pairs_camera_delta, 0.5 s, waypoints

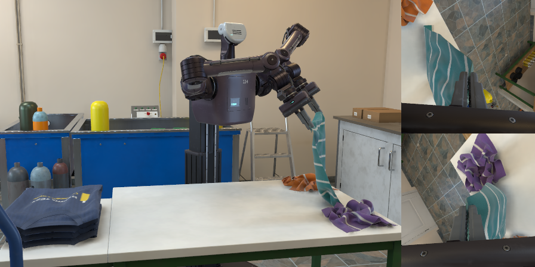R 406 -30 1579, 54 83 -13, -75 54 39, 3. L 493 -88 1772, 53 84 -14, 74 -54 -39, 2. Base. Camera 1349, 0 -99 -16

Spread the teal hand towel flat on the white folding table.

R: position x=-16 y=-85 z=-8 rotation rx=-3.9 ry=+12.6 rz=-6.9 grip=-3 | L: position x=+24 y=-87 z=-25 rotation rx=-3.3 ry=+11.8 rz=-7.5 grip=-2 | base forward=+0 left=+0 turn_left=+0.0
